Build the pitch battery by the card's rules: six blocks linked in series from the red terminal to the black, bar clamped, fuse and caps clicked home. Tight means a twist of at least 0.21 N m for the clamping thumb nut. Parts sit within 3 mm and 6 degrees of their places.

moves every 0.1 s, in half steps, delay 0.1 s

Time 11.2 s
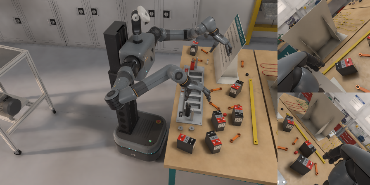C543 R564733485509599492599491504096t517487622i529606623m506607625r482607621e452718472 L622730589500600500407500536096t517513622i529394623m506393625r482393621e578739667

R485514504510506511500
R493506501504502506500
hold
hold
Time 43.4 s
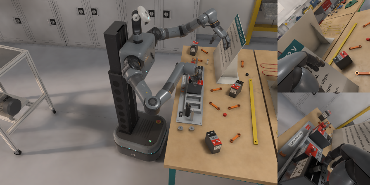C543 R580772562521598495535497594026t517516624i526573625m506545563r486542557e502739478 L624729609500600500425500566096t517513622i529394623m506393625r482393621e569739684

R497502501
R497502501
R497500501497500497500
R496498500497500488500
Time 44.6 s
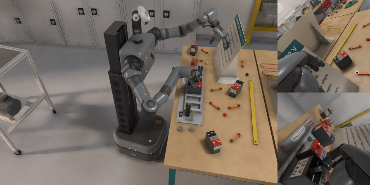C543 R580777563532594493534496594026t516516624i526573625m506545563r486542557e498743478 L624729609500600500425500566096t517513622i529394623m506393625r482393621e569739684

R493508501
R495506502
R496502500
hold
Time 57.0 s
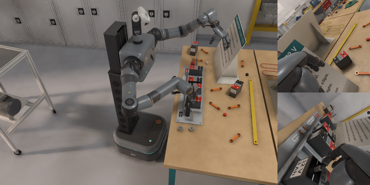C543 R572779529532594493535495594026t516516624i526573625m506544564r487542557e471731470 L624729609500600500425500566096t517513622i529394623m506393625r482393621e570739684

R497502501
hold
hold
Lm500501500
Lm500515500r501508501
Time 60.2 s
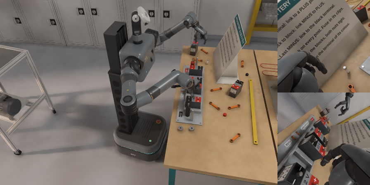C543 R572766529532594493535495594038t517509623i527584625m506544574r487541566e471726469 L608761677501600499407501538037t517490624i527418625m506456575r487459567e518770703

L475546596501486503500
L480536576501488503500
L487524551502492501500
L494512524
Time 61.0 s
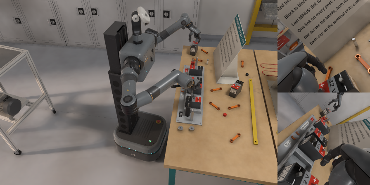C543 R572766529532594493535495594038t517509623i527584625m506544574r487541566e471726469 L602772700500600500404500527037t517490624i527417625m506456575r487459567e505773701

Re500492500 L503506499e495492496
L505514498
L505522498
L503528497
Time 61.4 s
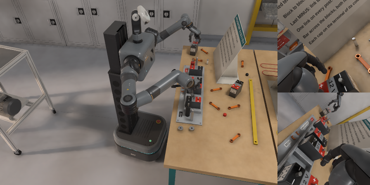C543 R572766529533594493535495594038t517509623i527584625m506544574r487541566e471725469 L603773700500600500404500527037t517490624i527417625m506456575r487459567e504772701

L503528499
L500526500
L500524500
L500520500
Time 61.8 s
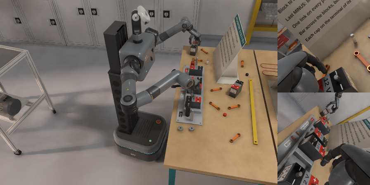C543 R572766529532594493535495594038t517509623i527584625m506544574r487541566e471725469 L603780700500600500404500527037t517490624i527417625m506456575r487459567e503774699

L500512500
hold
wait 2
L500500500t500494500i500505500
L500502500t500489500i499511500
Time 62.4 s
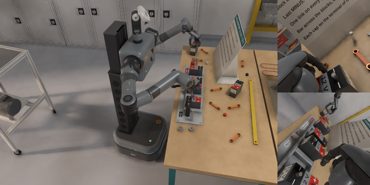C543 R572766529532594493535495594038t517509623i527584625m506544574r487541566e471725469 L603782700500600500404500527037t517490624i527417625m506456575r487459567e502775698

Lt500489500i499512500
Lt500502500i499512500
Lt500496499i499507498m500500499
Lt501482497i498518495m500500497r500500497
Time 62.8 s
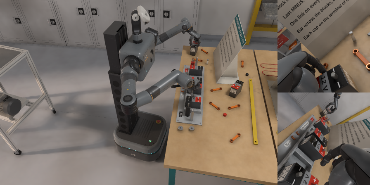C543 R572766529533594493535495594038t517509623i527584625m506544574r487541566e471725469 L603782700500600500404500527028t517485624i526425626m506456575r487459567e502775698

Lt503469492i498527490
L497496501t503466491i497529489m500500497r500500497
L500478500t503465491i497532488m500500497r500500497
L501456498500502500500t504466491m500500497r500500497
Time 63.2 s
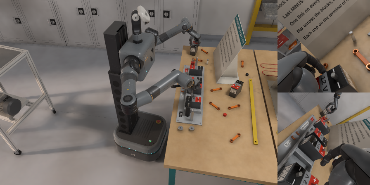C543 R572766529532594493535495594038t517509623i527584625m506544574r487541566e471725469 L603782700500600500404500527026t516484623i526427625m506456572r487459564e502775698

L500428485501506498500m500500497r500500497
L496404470503510499500t508467491m500500497r500500497
L492398448500518500500
L489404434500524500500t509466491m500500497r500499497
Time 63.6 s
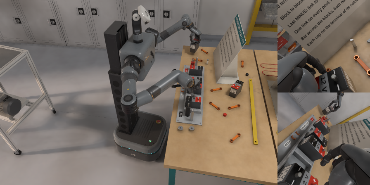C543 R572766529532594493535495594038t517509623i527584625m506544574r487541566e471725469 L603771697500600500405500531025t513483623i526427625m506456568r487459560e506772702

L490412424500530500500e538462528
L488418418500532500500m500500497e534450532
L486424411499534502500m500499498r500499499e532440536
L486428407499534502500e536438533
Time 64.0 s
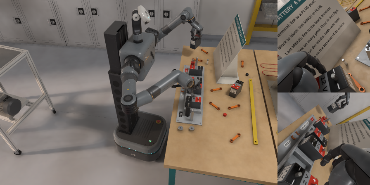C543 R572766529532594493535495594038t517509623i527584625m506544574r487541566e471725469 L601753682500600501413500549026t515484624i526427625m506456565r487458557e514764707

L485434404498536499500e543448521
L486438402498536499500
L485444400497538501500
L486448398497538501500
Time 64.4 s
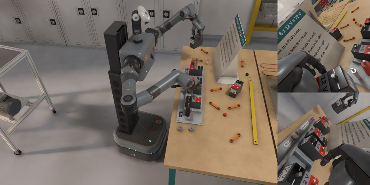C543 R572766529532594493535495594038t517509623i527584625m506544574r487541566e471725469 L598740662500600501429499570026t515484624i526427625m506455563r486458556e524752712

L485456395498540499500
L484462392498540499500
L484472391497542501500
L485482389497542501500
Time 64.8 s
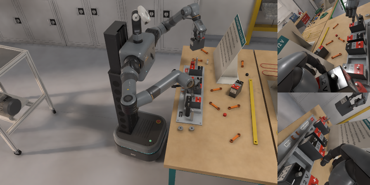C543 R572766529532594493535495594038t517509623i527584625m506544574r487541566e471725469 L594732640500600502452499588026t515484624i526427625m506455563r486458556e537740711

L485496389498542499500
Re501500498 L484512392496540498500t508466490e554460471
L485532400496536500500e557490464
L486550407496534500500
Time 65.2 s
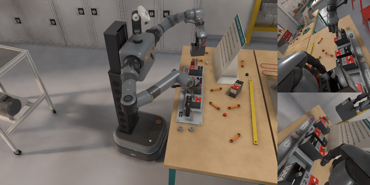C543 R572766529532594493535495594038t517509623i527584625m506544574r487541566e471725469 L591733617501600503481498598026t515484624i526427625m506455563r486458556e548727707

L490570424496528500500
L491584440496522500500
L492594457498516499500
L493596471498512499500
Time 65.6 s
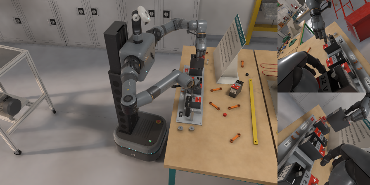C543 R572766529532594493535495594038t517509623i527584625m506544574r487541566e471725469 L589749600500600502502498600026t517484624i526427625m506455563r486458556e557732700

L496588483
L497570492498502499500
L497538497
hold
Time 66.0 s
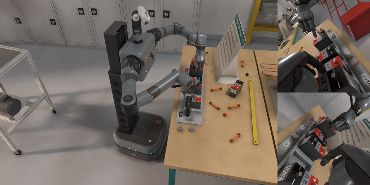C543 R572766529532594493535495594038t517509623i527584625m506544574r487541566e471725469 L588768596500600501508499600026t517484624i526427625m506455563r486458556e556740699

hold
hold
hold
hold
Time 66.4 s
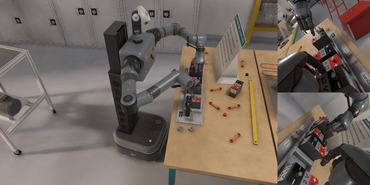C543 R572766529532594493535495594038t517509623i527584625m506544574r487541566e471725469 L588770596501600501508499600026t517484624i526427625m506455563r486458556e556741699

hold
L498490499
hold
hold
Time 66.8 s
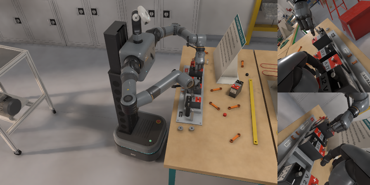C543 R572766529532594493535495594038t517509623i527584625m506544574r487541566e471725469 L588770596501600501508499600026t517484624i526427625m506455563r486458556e556741699

hold
L503496499500500509500
L506500496504500517500
L507502494505500518500
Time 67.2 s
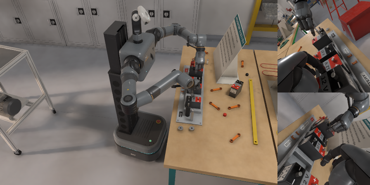C543 R572766529532594493535495594038t517509623i527584625m506544574r487541566e471725469 L588770596498600501508499600026t517484624i526427625m506455563r486458556e556742698

L503504497503500514500
L500504500501500507500
L497504501
L497500501
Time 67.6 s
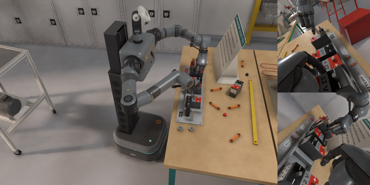C543 R572766529532594493535495594038t517509623i527584625m506544574r487541566e471725469 L589773595488599503508498600026t517484624i526427625m506455563r486458556e559743695

L498498499500500496500
L498496499497500488500
L496496500495500481500
L493496501495500481500
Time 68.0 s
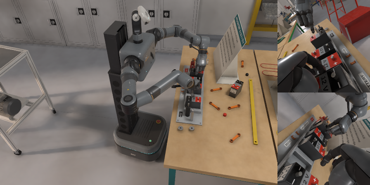C543 R572766529532594493535495594038t517509623i527584625m506544574r487541566e471725469 L589774595492600503508498600026t517484624i526427625m506455563r486458556e558744696

L495496502497500486500
L497500501
L498504499500500500500
L496508500
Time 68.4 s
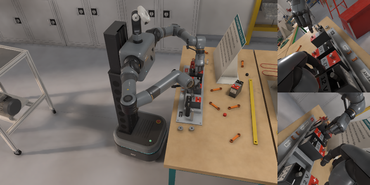C543 R572766529532594493535495594038t517509623i527584625m506544574r487541566e471725469 L589775595503600500508499600026t517484624i526427625m506455563r486458556e555743699

L495510502t504466491i497533488
L493510501
L494508499
L496504500
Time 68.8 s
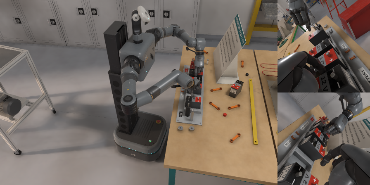C543 R572766529532594493535495594038t517509623i527584625m506544574r487541566e471725469 L588779596502600500508499600026t516484624i526427625m506455563r486458556e554744699

L497502501
hold
hold
R504476482502518505500 L498502499t503482497i498517496
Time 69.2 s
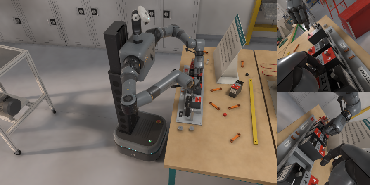C543 R572766529532594493535495594038t517509623i527584625m506544574r487541566e471725469 L588780596502600500508500600026t516484624i526427625m506455563r486458556e553745699

R509450460504540511500 L498500499t501500500i500501500
R514422438506560516500 Lt500501500i500499500
R518408423510576517500 Lt500501500i500499500
R520400415514582517500 L497498501t500501500i500498500
